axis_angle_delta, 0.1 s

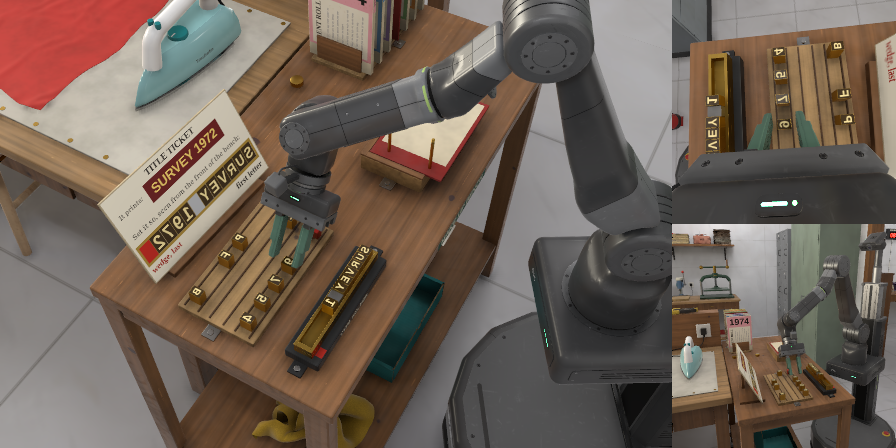R 605 -13 59, 27 45 -86, 86 -51 0, 32. Base. Camera 533 725 1124, -1 -60 -80, -100 2 -1

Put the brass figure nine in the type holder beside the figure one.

position: 0.0 0.1 -1.6; rotation: 0.18 0.97 -0.14 0.1
base: 0.0 0.0 0.0
